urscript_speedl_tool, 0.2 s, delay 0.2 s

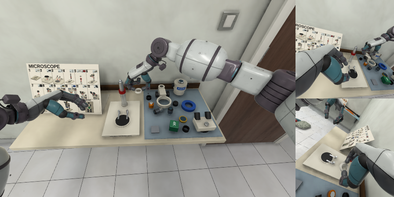R -51 438 541, 0 100 -1, -100 0 3, 18, tips 25 31 134, 26 83 136, 9 55 83. L -275 391 348, 69 70 14, 20 0 -98, 32, tips 21 -32 153, 33 -84 155, 9 -84 154. Base. Head -3 43. Camera 1351, 0 68 73, 100 0 0

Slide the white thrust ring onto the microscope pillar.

speedl(in_tool([-0.069, 0.168, -0.141, 0.00, 0.00, 0.00]), a=5) # right
rq_move(226) # right
set_thumb([0.000, 0.000, 0.000]) # right
set_index([0.000, 0.000, 0.000]) # right
set_middle([0.000, 0.000, 0.000]) # right
speedl(in_tool([0.000, 0.000, 0.000, 0.00, 0.00, 0.00]), a=5) # left
rq_move(186) # left
set_thumb([0.000, 0.000, 0.000]) # left
set_index([0.000, 0.000, 0.000]) # left
set_middle([0.000, 0.000, 0.000]) # left
set_base([0.000, 0.000, 0.00])
set_head([0.00, 0.00])
